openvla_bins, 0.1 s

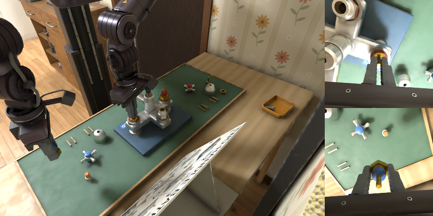R -280 107 531, 4 75 66, 42 59 -69, 29. L -99 18 692, 3 75 66, -50 58 -64, 6. Base. Camera 580, -4 -75 -66

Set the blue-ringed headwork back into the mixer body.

128 128 128 128 128 128 3 128 128 128 128 128 128 1 128 128 128
